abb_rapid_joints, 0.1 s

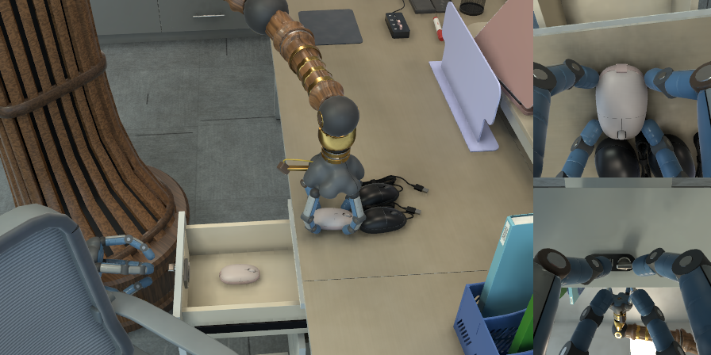R joints 86 55 -147 92 41 31 -48, 539 -198 611, 70 69 -19, -40 60 69, 40, tips 0 -30 179, 30 0 178, 0 30 179, -29 0 179. L joints 14 66 -69 52 58 -90 27, 859 106 769, 0 0 -100, -99 10 0, 75, tips 0 47 179, 47 0 179, 0 -48 179, -48 0 179. Torso joints 272. Camera 1442 -749 1818, -50 55 -67, 75 66 -2
T_ROB_R: MoveAbsJ [86.1,55.1,-146.9,92.3,41.0,30.7,-48.4], vmax, fine, tool0;
T_ROB_R: g_MoveTo 39.7;
T_ROB_R: Set_thumb [0.0,-29.6,178.7];
T_ROB_R: Set_index [29.9,-0.5,178.2];
T_ROB_R: Set_middle [0.1,29.6,178.6];
T_ROB_R: Set_ring [-29.4,0.1,178.5];
T_ROB_L: MoveAbsJ [14.1,65.6,-69.5,51.8,58.4,-89.5,27.3], vmax, fine, tool0;
T_ROB_L: g_MoveTo 74.7;
T_ROB_L: Set_thumb [0.0,46.6,179.1];
T_ROB_L: Set_index [47.5,-0.1,178.9];
T_ROB_L: Set_middle [0.0,-47.8,179.3];
T_ROB_L: Set_ring [-47.5,0.3,179.2];
Set_torso [272.4];

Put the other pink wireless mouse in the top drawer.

T_ROB_R: Set_thumb [0.0,-29.4,178.0];
T_ROB_R: Set_index [30.5,-0.2,178.1];
T_ROB_R: Set_middle [-0.5,29.0,178.6];
T_ROB_R: Set_ring [-29.7,0.0,178.6];
T_ROB_L: MoveAbsJ [14.1,65.6,-69.5,51.7,58.4,-89.5,27.3], vmax, fine, tool0;
T_ROB_L: g_MoveTo 58.9;
T_ROB_L: Set_thumb [0.0,42.8,177.3];
T_ROB_L: Set_index [40.8,0.3,176.6];
T_ROB_L: Set_middle [0.1,-39.6,176.6];
T_ROB_L: Set_ring [-40.2,-0.1,176.4];
